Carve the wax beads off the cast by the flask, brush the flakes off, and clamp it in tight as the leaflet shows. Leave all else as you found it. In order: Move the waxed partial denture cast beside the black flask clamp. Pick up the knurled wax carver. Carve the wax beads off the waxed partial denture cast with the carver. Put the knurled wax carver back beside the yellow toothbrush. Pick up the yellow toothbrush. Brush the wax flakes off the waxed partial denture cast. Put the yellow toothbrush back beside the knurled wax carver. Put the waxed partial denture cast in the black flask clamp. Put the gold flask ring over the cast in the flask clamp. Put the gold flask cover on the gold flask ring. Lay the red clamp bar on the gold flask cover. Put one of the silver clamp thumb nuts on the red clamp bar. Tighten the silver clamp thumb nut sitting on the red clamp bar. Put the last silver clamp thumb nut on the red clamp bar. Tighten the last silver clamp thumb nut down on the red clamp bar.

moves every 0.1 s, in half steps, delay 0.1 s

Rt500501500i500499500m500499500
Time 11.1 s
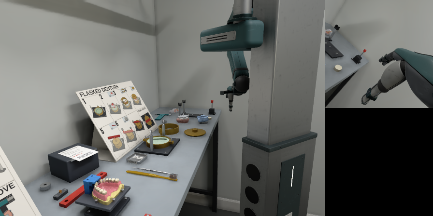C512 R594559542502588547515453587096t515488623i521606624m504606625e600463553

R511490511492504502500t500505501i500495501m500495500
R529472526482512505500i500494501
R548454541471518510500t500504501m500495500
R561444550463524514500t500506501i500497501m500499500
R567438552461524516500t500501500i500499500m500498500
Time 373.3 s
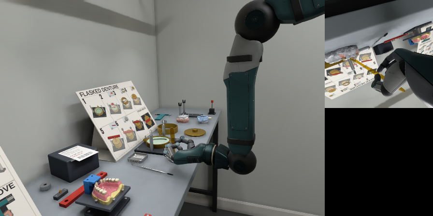C512 R505565420458471586411533467002t517534606i518556608m507545562e556478381

R498500508
R502496506500502500500
R506488504
R508478500
R510468497
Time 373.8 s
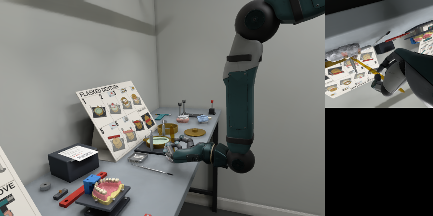C512 R505563421458471586411533468002t517534606i518556608m507545562e556475382

R507462482500498496500
R502462468500494492500
R498472468499494490500
R495484476499496488500
R497492488
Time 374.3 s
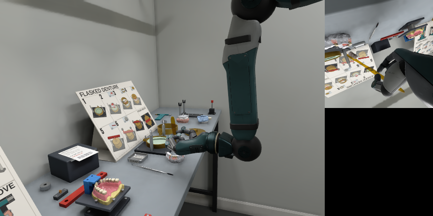C512 R506555415454475585415538465002t517534606i518556608m507545562e553464380

hold
R500500500500500500500
hold
R502498500496500500500
R504490498484502499500
R506480494466502500500
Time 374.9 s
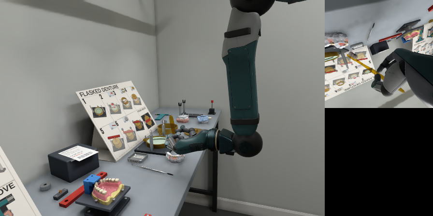C512 R506554414453478585416540463002t517534606i518556608m507545562e552461380

R508476492450506503500
R512480493438510502500
R512482495434514502500
R512482495434518502500
R510484495434522500500
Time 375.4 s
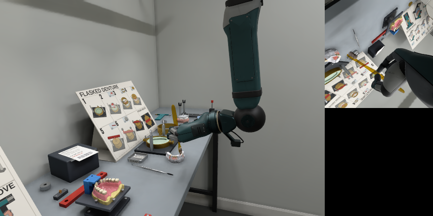C512 R509551413460523589412517456002t517534606i518556608m507545562e554439380

R510484495436524500500
R510484497438528500500
R510486497438532500500
R510486499440536501500
R510486499442538499500
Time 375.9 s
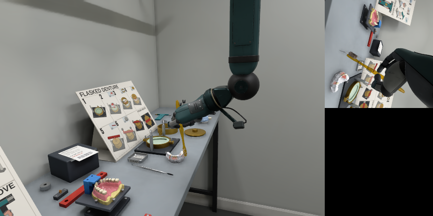C512 R512549411481570569403495477002t517534606i518556608m507545562e559421379

R510488499444540499500
R508488498446542499500
R508490500450544497500
R510490501454542497500
R508492500466534498500
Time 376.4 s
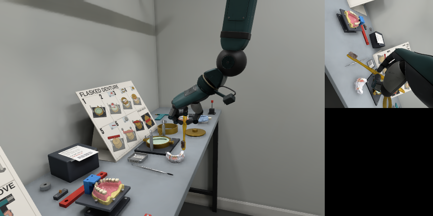C512 R516547409501595530402495518002t517534606i518556608m507545562e565412379

R504496500478524499500
R502498500488512499500
hold
hold
hold
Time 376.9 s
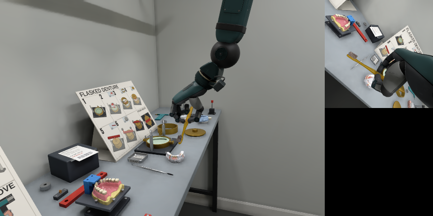C512 R517546408506599516406500533002t517534606i518556608m507545562e566410379

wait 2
B505500498
B513500493
B523500487
B532499481
B541499476
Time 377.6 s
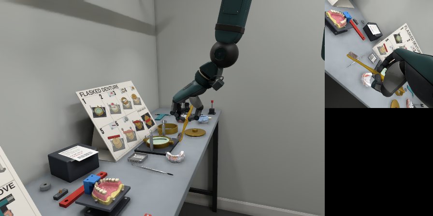C512 R518546418506599516407500536002t517534606i518556608m507545562e567410390

R502500502 B548499473
B555499471
B560498466
B565498463
B568498462
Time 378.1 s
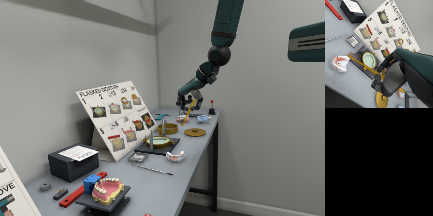C512 R528546458508599515411500546002t517534606i518556608m507545562e574410427

R502500502500500500500 B570497462
B570497460
B570497462
B567498464
B563498466
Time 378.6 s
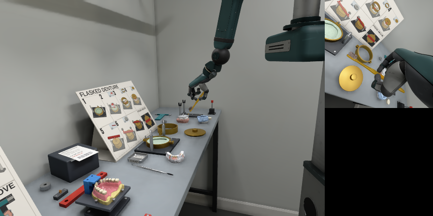C512 R547546509510599514419500558002t517534606i518556608m507545562e587410471

B559498467
B553498470
R500500498 B546499475
B538499480
B530499484
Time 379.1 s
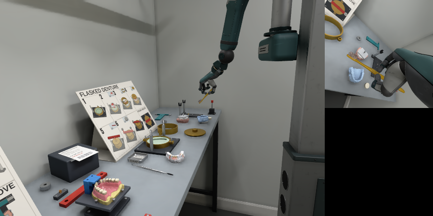C512 R566546546511599512426500567002t517534606i518556608m507545562e601410501

B520499489
R500498498 B511499495
B504500499
B502500505
B504500511
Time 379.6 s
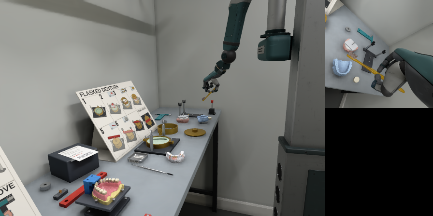C512 R571546555512599512427500569002t517534606i518556608m507545562e604410508

B507500517
B509500523
R498500500 B511500530
B514500537
B516500542
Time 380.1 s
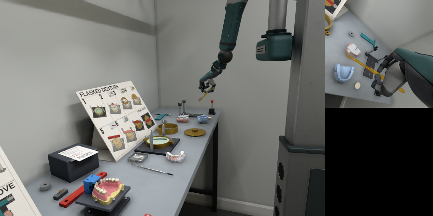C512 R562546553510599513422500563002t517534606i518556608m507545562e599410509

B518500548
R500500500 B520501553
B522501559
B524501563
R500500500 B526501567
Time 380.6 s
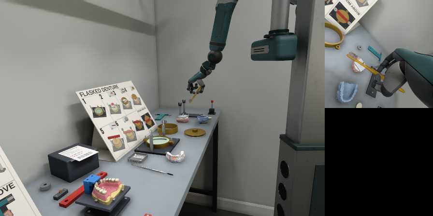C512 R544546546508599515412500547002t517534606i518556608m507545562e587410510

B527502572
B528502576
B529502579
B531502581
R500500500500498500500 B532503584
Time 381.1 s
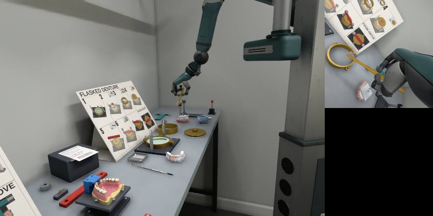C512 R520546531504599516402500522002t517534606i518556608m507545562e571410508

B533503586
B533503587
R500500498 B534503587
B534503588
B534503587
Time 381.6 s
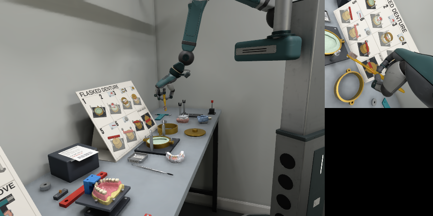C512 R498546506498599517401500490002t517534606i518556608m507545562e553410499

B534503587
B533503586
B533503585
B533503583
B532503581
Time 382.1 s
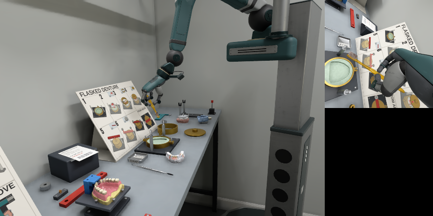C512 R485546474493599516409500458002t517534606i518556608m507545562e540410486

B531503578
B530503575
B528503572
B527503568
R500498500 B526503563
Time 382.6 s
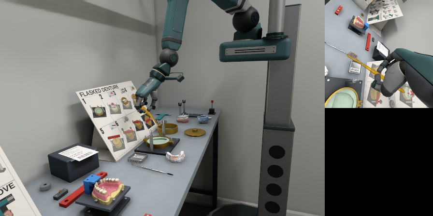C512 R482546444489599513425500434002t517534606i518556608m507545562e532410471

B524502559
B522502555
B520502551
R502500500 B518502547
B516502541
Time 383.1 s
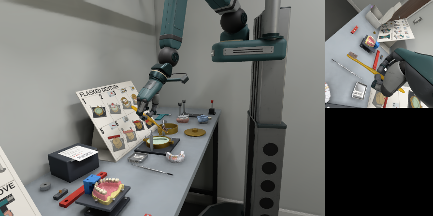C512 R485546422486599510441500419002t517534606i518556608m507545562e528410459

R500500502 B514502536
B512502531
B509502525
B507501519
B505501514
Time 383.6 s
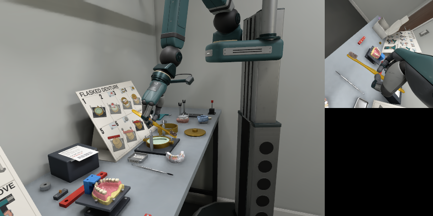C512 R489546410485599509450500413002t517534606i518556608m507545562e527410453

R500500502500502500500 B503501509
R498500502
R500498502500500500500
hold
hold
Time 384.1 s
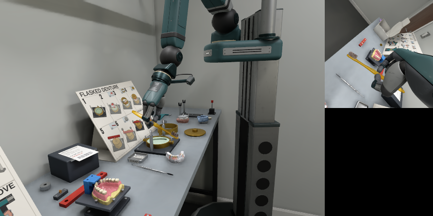C512 R490546409485599508452500413002t517534606i518556608m507545562e527410453

hold
hold
R500500500
hold
hold
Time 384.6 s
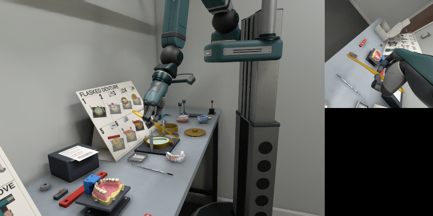C512 R490546408485599508452500412002t517534606i518556608m507545562e527410452

R492526494498502500500 B500500500
R483558485498506498500
R471588476496508496500
R468602472494510496500
R471608474494508498500
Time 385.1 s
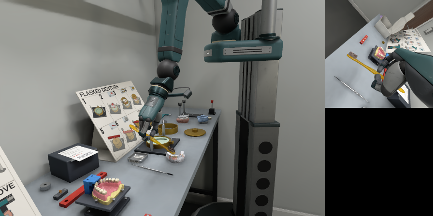C512 R485563404488599507447499415002t517534606i518556608m507545562e521427447

R479604481496506498500
R489584489
R496562498
R500544500
R500534500
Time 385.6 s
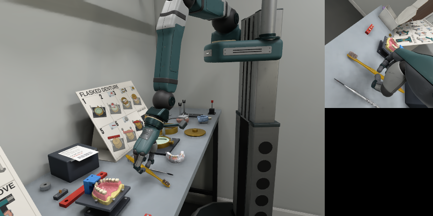C512 R482583401490599506445499417002t517534606i518556608m507545562e518447444

R500528500
R500526500
R500516502
hold
R500500502
